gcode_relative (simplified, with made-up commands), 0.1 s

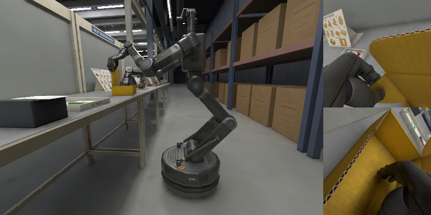R 589 -28 835, 21 5 -98, -18 98 1, 96, tips 15 -10 123, 21 104 125, 4 104 125, -13 104 122, -27 102 103. L 610 158 1020, 22 -3 -98, -69 -71 -13, 3, tips 15 -37 124, 20 -54 125, 4 -56 125, -13 -55 122, -28 -53 109. Base. Camera 102 1261 938, 12 -98 -18, -99 -11 -2

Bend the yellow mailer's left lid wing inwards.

T1 M100 (thumb) 0.1 2.0 0.9
T2 G91 G1 X-1.0 Y-2.1 Z1.2 A-0.1 B-0.1 C3.6 S2.3
T2 M100 (index) 1.3 -0.1 0.0
